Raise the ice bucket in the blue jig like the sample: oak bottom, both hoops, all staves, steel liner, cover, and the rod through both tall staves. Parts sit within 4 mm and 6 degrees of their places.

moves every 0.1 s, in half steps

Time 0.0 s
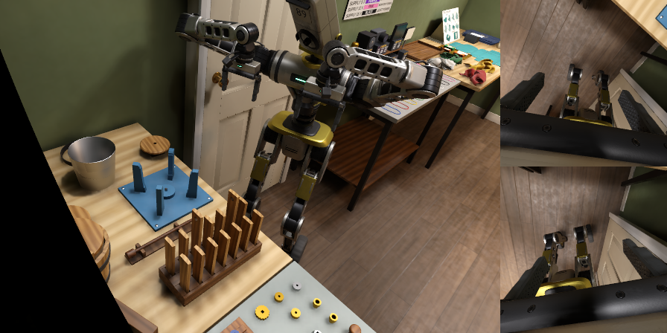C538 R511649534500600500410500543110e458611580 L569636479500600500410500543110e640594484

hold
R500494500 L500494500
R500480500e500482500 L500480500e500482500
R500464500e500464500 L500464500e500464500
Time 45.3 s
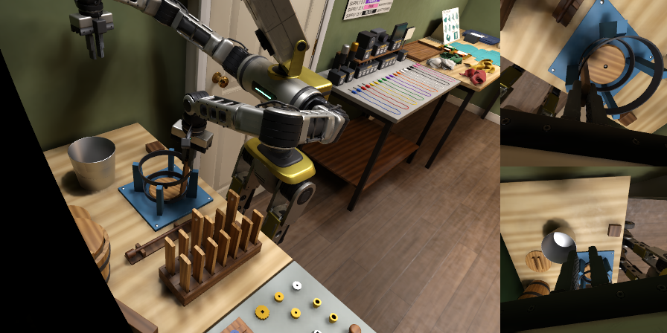C538 R397623514500600500558500582016e440595566 L476674459490599504407490534008e531601409

L498538501
L499530503
L498524501
L500512500
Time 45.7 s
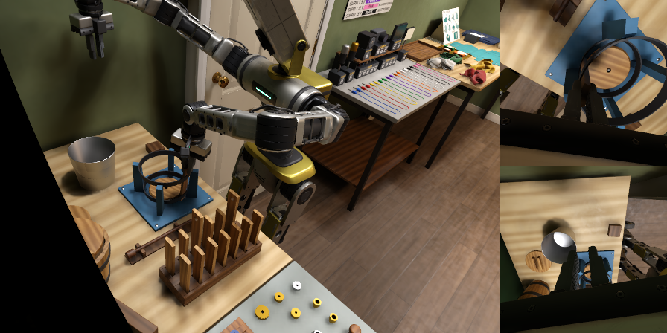C538 R397623514500600500558500582016e440594566 L476682460490599503407489534008e529603409

hold
hold
hold
L500500500500500500513
hold
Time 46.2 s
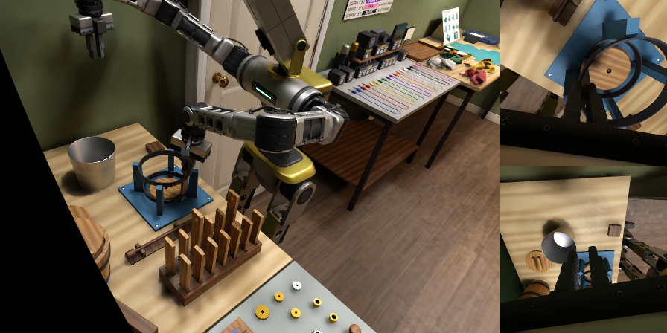C538 R397623514500600500558500582016e440594566 L476683460490599503407489534013e529604409

hold
hold
L502486499
L504462499
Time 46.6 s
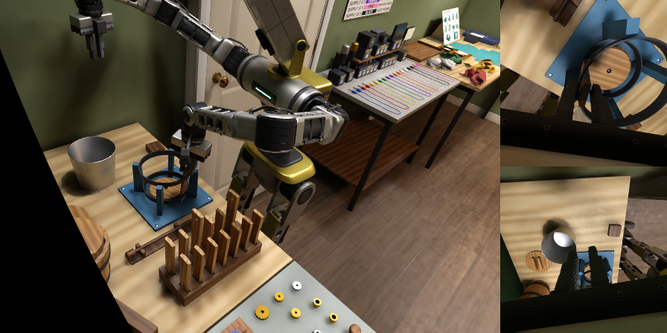C538 R397623514500600500558500582016e440594566 L476682460490599503407489534021e529603409

L516450486499492498503
L540456467499478496500
L560464452499464496500
L571468442499456496500
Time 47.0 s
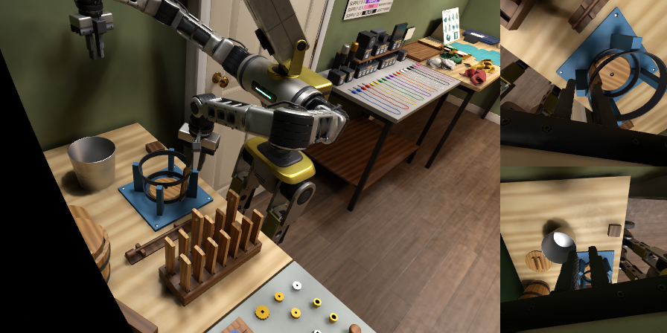C538 R397623514500600500558500582016e440594566 L484672454491600502402491520024e538597405

L578470437501454496500e590474465
L580470437501454496500
L580468437500452494500
L580468437500452494500
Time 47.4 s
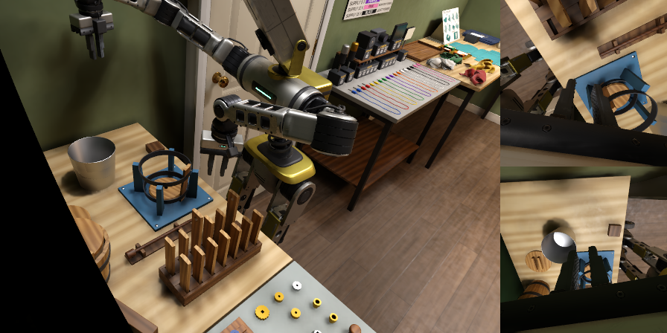C538 R397623514500600500558500582016e440594566 L501666441494600499401494486024e559593398

L580470437500452494500
L580470437502452493500e610510488
L580474437502452495500e610520494
L580484437501454496500e609536497
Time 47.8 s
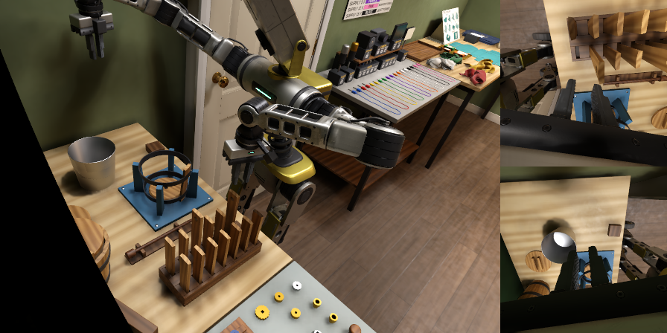C538 R397623515500600500558500582016e440594566 L518659428497600499412497452024e583596395

L572508444501458496500e590548499
L555540456502466495500e565550499
L535558471501478496500
L516558486499490498500
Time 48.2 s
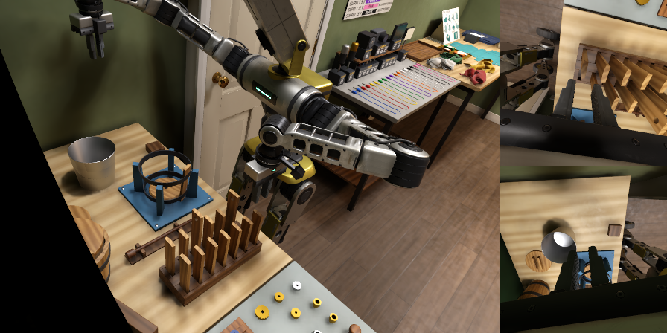C538 R397622514500600500558500582016e440594566 L530666418500600500427500432024e599607395

L507542496
L501520497
hold
L500500500
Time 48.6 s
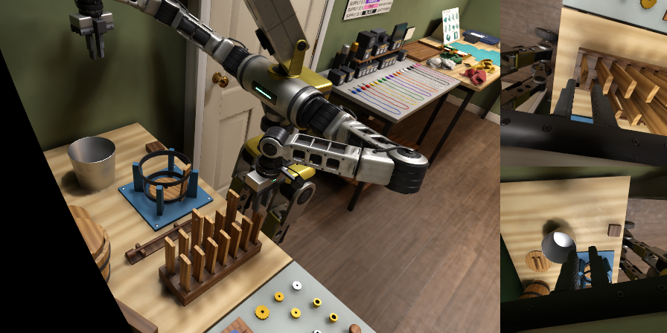C538 R397623514500600500558500582016e440594566 L531671418500600500428500431024e599609394

hold
L500512500
L500536500
L500550500e491530492
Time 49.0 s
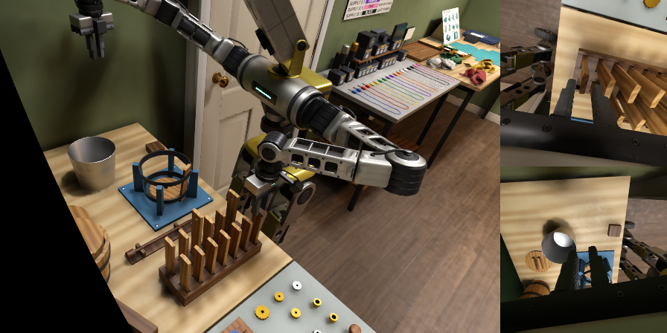C538 R397623515500600500558500582016e440594566 L531676418500600500428500431024e599610394

L500552500
L502538499500498500500
L500518500
L500502500500500500500
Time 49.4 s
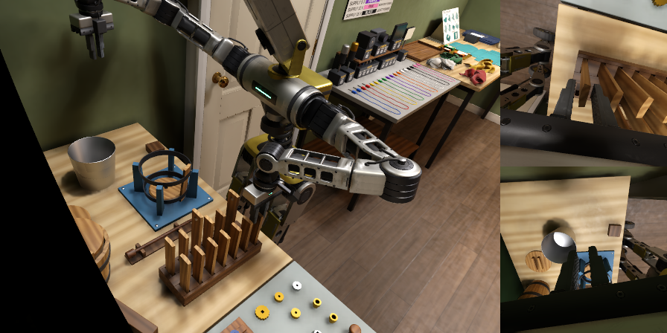C538 R397623514500600500558500582016e440594566 L531683418500600500428500430024e598614393

hold
hold
L500500500
L500500500500500500475
hold
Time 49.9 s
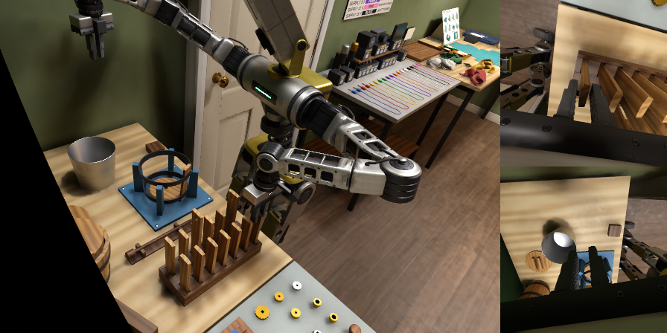C538 R397623514500600500558500582016e440594566 L531683418500600500428500431009e598614393

hold
hold
L500488500
L500464500
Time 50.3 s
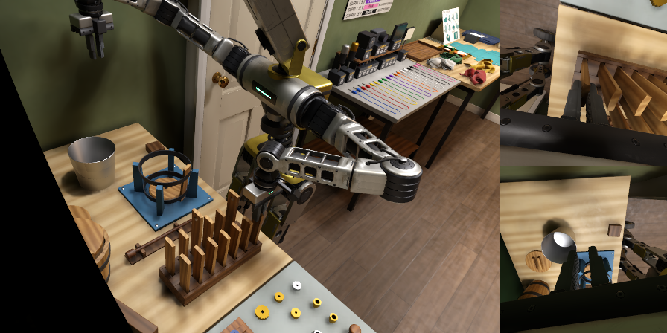C538 R397623514500600500558500582016e440594566 L531681418500600500428500431008e598614393

L498444501
L497436503
L484442516500506500500
L464452538500514500500
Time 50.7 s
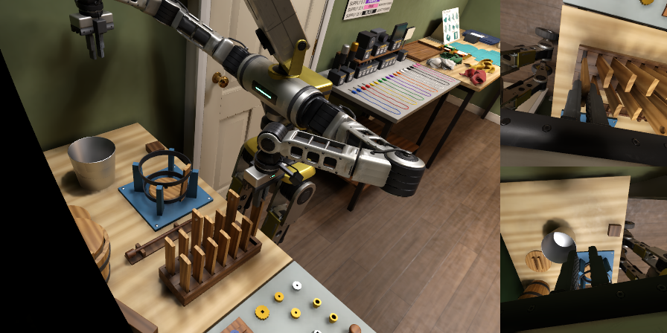C538 R397622514500600500558500582016e440594566 L529668420500600500426500433008e597610394

L447460556500520500500e419440498
L438462566498524501500
L434462567499526503500
L435462569499526504500
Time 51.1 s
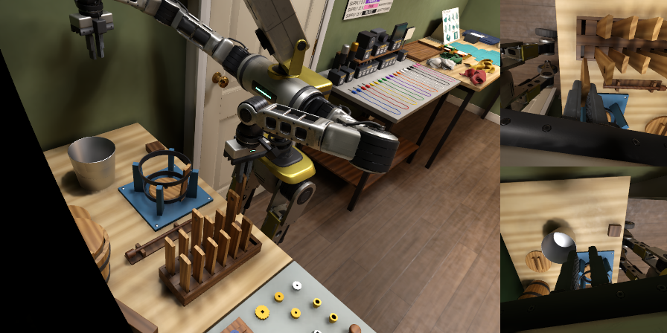C538 R397623515500600500558500582016e440594566 L515660434499600499415499447008e578598394

L434460567499526504500e412454528
L432460568499526504500e415454535
L432458568498526507500
L432460568498526507500
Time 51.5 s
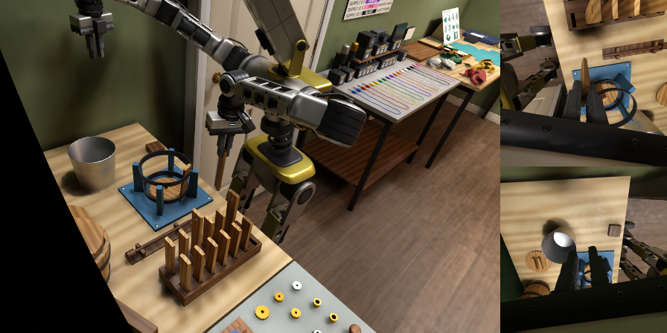C538 R397623515500600500558500582016e440594566 L500651448495600497407494465008e559588401

L434460567499526504500
L435460569499524504500
L436462566500524506500
L442466560500522506500e447482548
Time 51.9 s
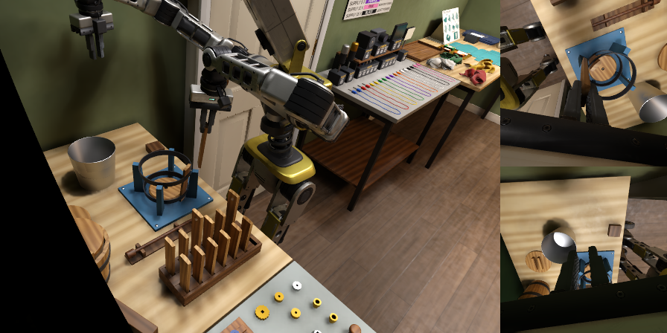C538 R397623515500600500558500582016e440594566 L486642462492600498402491483008e543584410

L454480545501518504500e459488540
L469502532501512504500
L482514517501506502500
L492508507
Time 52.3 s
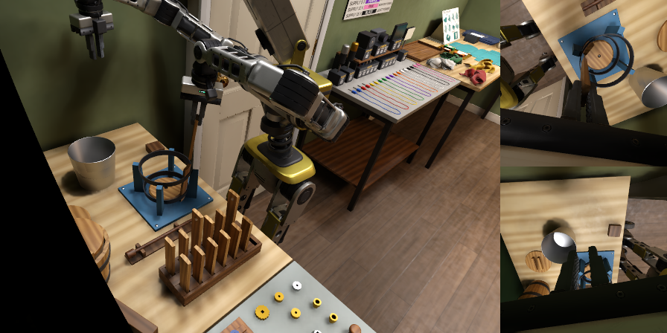C538 R397623514500600500558500582016e440594566 L480642468490599499401490490008e536583416

hold
hold
hold
L499522498
L497544499
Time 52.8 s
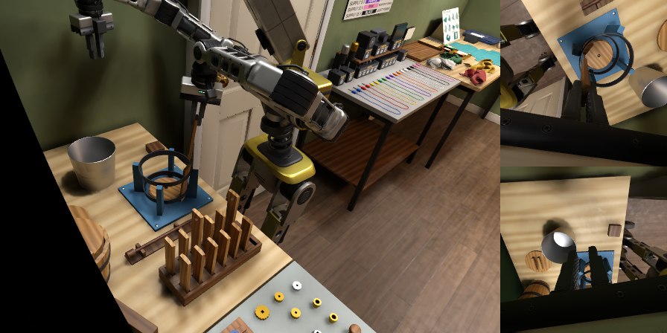C538 R397623515500600500558500582016e440594566 L480644468490599499401490490008e535584416

L496558499
L493564498
L494570500
L494572500
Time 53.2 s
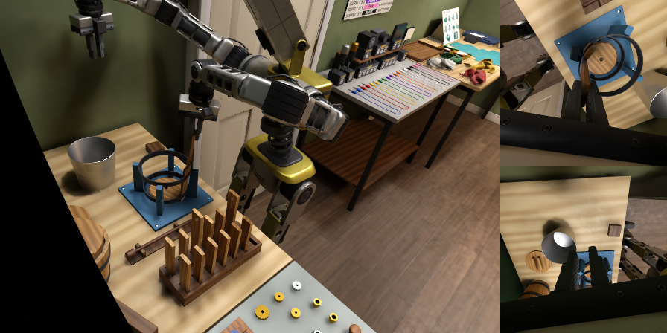C538 R397623514500600500558500582016e440594566 L479658468490599499401490490008e531589415

L494574500
L494572500e480526503
L496562499
L497550499
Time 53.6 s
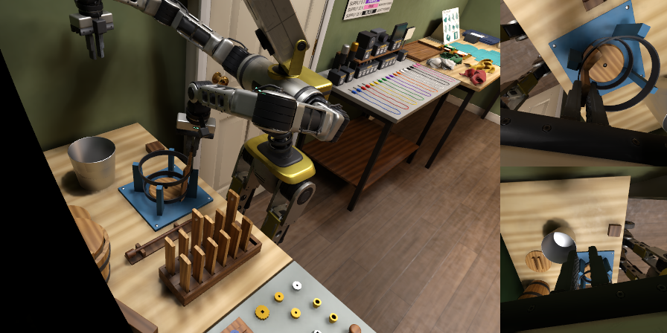C538 R397623514500600500558500582016e440594566 L477673468490599499401490490008e526595415

L497544499
L497538499
L496530501
L498522501
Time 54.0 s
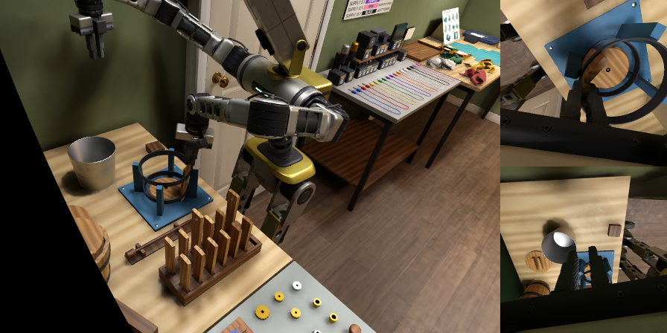C538 R397623514500600500558500582016e440594566 L477681468490599499401490490008e524600415

L500512500
L500504500
hold
hold
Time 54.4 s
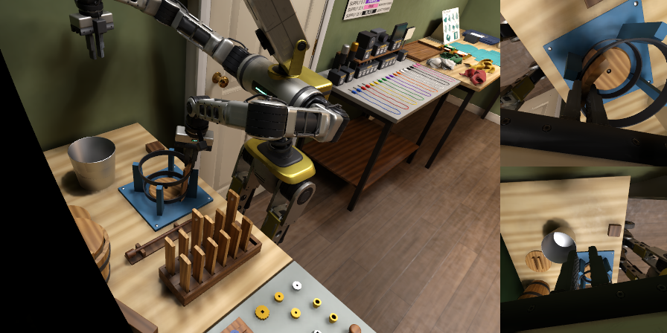C538 R397623514500600500558500582016e440594566 L477683468490599499401490490008e523600416

L500500500500500500513
hold
hold
hold
L502486499
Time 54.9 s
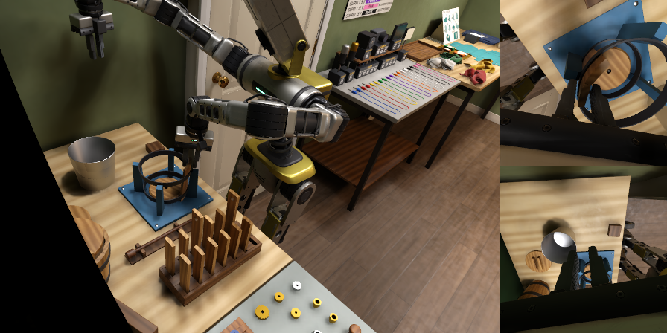C538 R397623514500600500558500582016e440594566 L477683468490599499401490490021e523600416

L504462499500498500500
L518450483500494500503
L536456458501486497500
L551464434501478496500e567474456
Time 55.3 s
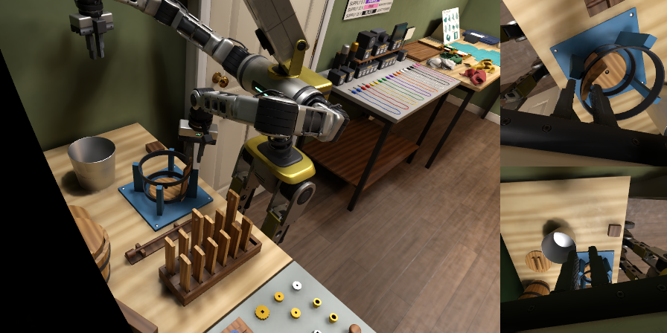C538 R397623515500600500558500582016e440594566 L481674464490600499402490485024e530596412

L561468420501474496500e584476450
L564470417501474496500e594484449
L566470416501474496500e598492454
L564470417500472494500e601498457
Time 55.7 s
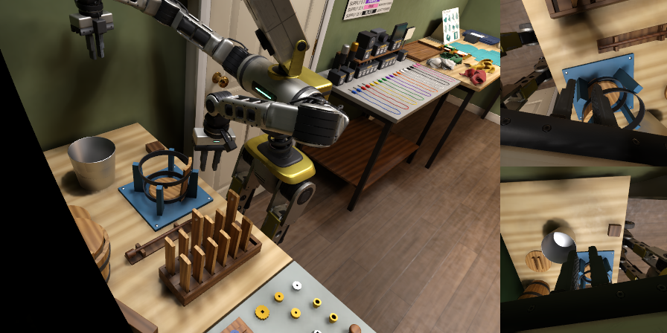C538 R397623514500600500558500582016e440595566 L495667447493600498406493466024e550592401

L564470417500472494500e604504464
L566470414502472495500e607510472
L566470414502474495500
L566474414502474493500
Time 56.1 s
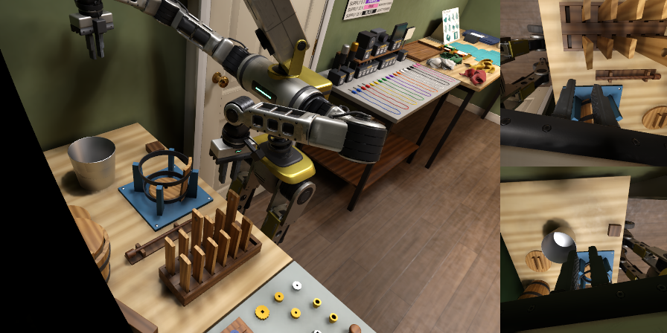C538 R397622514500600500558500582016e440594566 L509660429496600499415496448024e574595395

L566484414500472494500
L558506423501474496500
L547536440501480497500
L531558460501488496500
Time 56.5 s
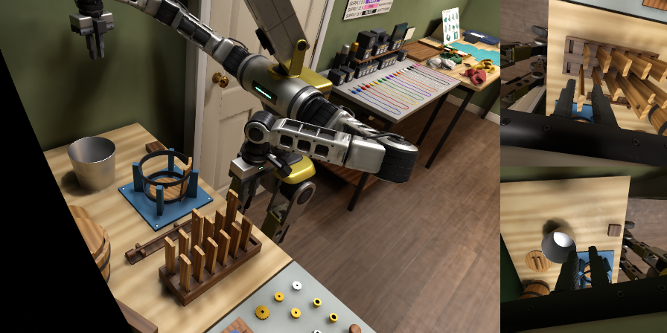C538 R397623514500600500558500582016e440594566 L522662413499600500426499433024e592604394

L514562478499494498500e512520498
L506546492
L501520497
L500504500
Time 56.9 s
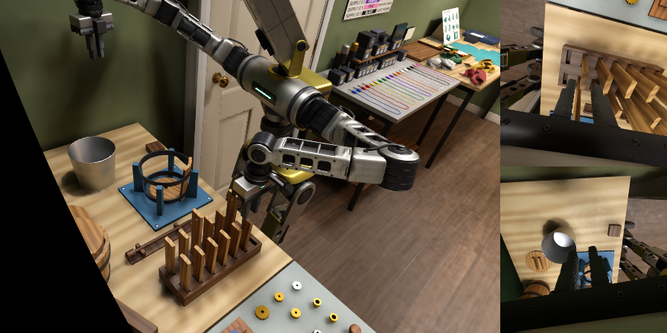C538 R397623515500600500558500581016e440594566 L524671411500600500428500431024e593607393

hold
hold
hold
L500524500
L500548500
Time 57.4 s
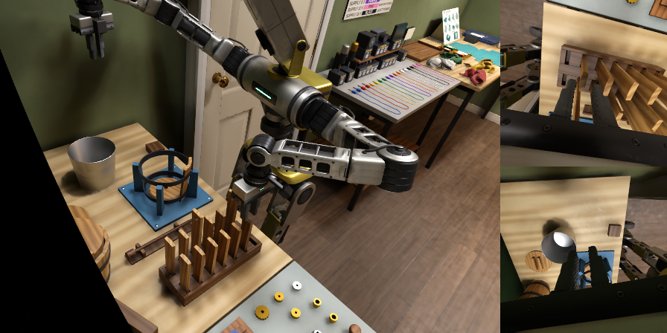C538 R397623515500600500558500582016e440594566 L524675411500600500428500431024e593607393

L502554499499498498500e495526491
L502546499e493528492
L500528500e494516496
Le497504499
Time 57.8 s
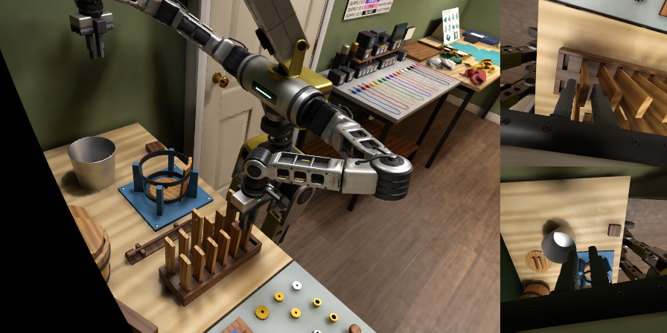C538 R397623514500600500558500582016e440594566 L524683411501600500428500430024e591612392

hold
hold
L502500499500500500475
hold
L500500500
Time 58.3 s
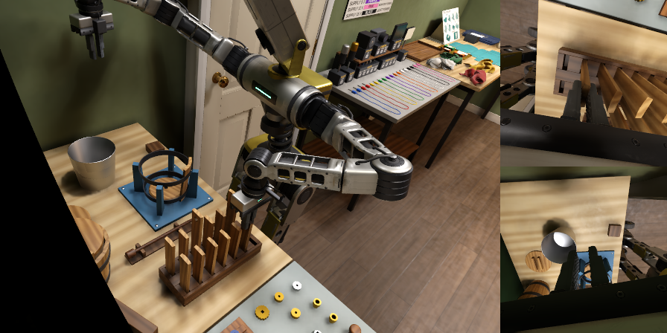C538 R397623514500600500558500582016e440594566 L524683410500600500428500430008e592612392

hold
L500496500
L500474500
L500450500
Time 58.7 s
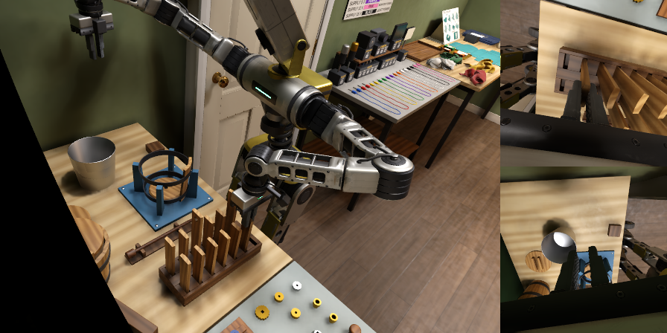C538 R397623514500600500558500582016e440594566 L524679410500600500428500430008e592612392

L501436504
L506434511
L518442534500502500500
L524452557e511480507
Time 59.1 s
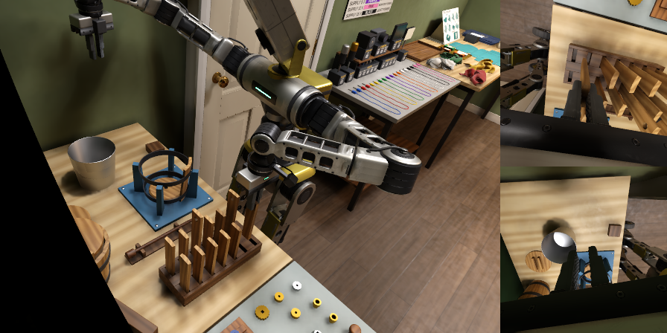C538 R397623514500600500558500582016e440594566 L525667414500600500428500431008e595609393

L502460573498504501500e476462504
L469462582499506503500e434442506
L444464583499508503500e408434508
L434468580499508503500e398436518
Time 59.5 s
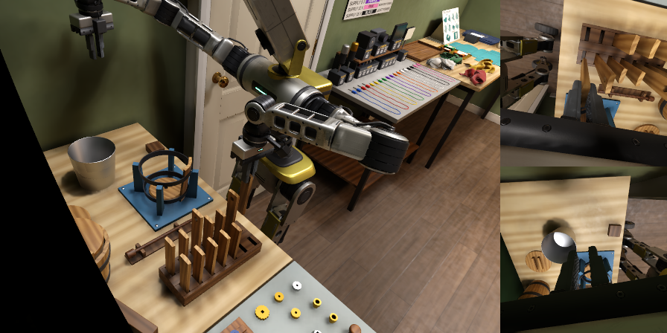C538 R397622514500600500558500582016e440594566 L521659430499600498425497434008e583598394

L432468578499508503500
L429468577499508504500
L429468577499508504500
L431470576499508504500e411460549
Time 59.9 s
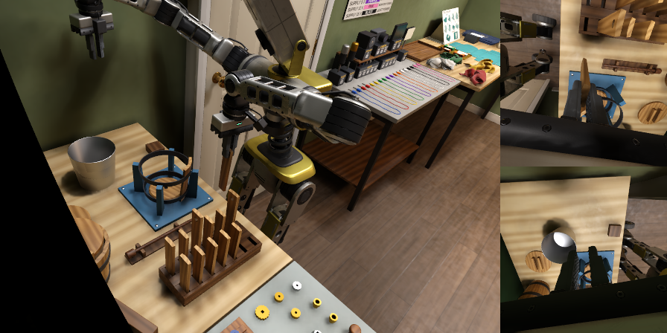C538 R397623514500600500558500582016e440594566 L504651449497600496421495439008e561587401

L431468576499508504500e416462556
L431468576499508504500e421470559
L431468576499510504500
L433470576498510505500
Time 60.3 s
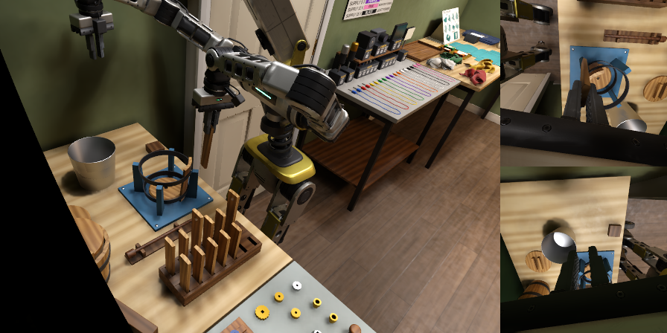C538 R397623514500600500558500582016e440594566 L489644465494600495417492445008e543580413

L435470571498508505500
L444476564499506504500
L459496546
L476514527501502502500
